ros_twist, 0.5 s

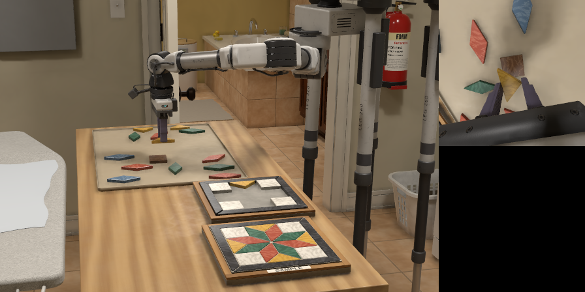R 746 -14 84, 0 0 -100, -22 -98 0, 36. Base. Camera 1436 1832 655, -41 -86 -29, -90 43 0

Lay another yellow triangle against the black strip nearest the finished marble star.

twist: {linear: {x: -0.036, y: 0.227, z: 0.002}, angular: {x: 0.00, y: 0.00, z: 0.00}}
gripper: {position: 0.030}
cmd_vel: {linear: {x: 0.000, y: 0.000}, angular: {z: 0.000}}
